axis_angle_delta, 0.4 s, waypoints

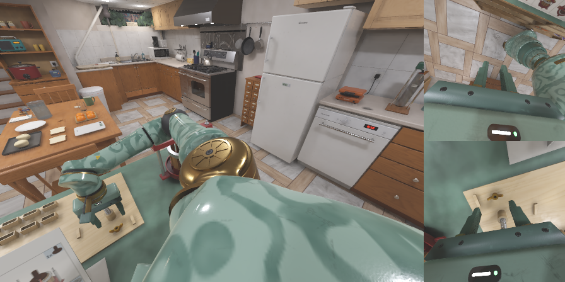R 422 -341 83, -1 1 -100, 75 66 0, 62. L 376 263 350, -1 0 -100, -66 -75 0, 26. Base. Head -86 35. Camera 55 -88 595, 6 -82 -57, -100 -7 0

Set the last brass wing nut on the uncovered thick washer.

right position: -0.2 0.7 -5.8; rotation: -0.32 -0.84 -0.44 0.5
left position: 0.0 0.0 0.0
base: 0.0 0.0 0.0
